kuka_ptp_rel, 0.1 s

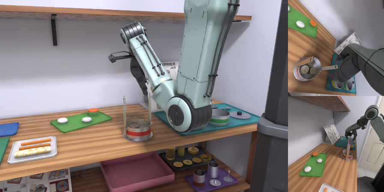R joints 18 2 131 -32 -104 7, 429 -227 206, -25 -20 -95, 67 -74 -2, 25, tips 20 26 149, 19 87 150, 8 52 89, -13 48 79. Torso joints 767. Base. Camera -114 542 433, 56 -79 -26, -82 -58 1

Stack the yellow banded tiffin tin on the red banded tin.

GRIP(59.5)
SET_thumb({thumb_x -0.5, thumb_y -19.6, thumb_z -1.5})
SET_index({index_x 0.5, index_y 19.4, index_z -4.0})
SET_middle({middle_x -1.5, middle_y 15.6, middle_z 19.1})
SET_ring({ring_x -1.0, ring_y 6.5, ring_z 16.9})
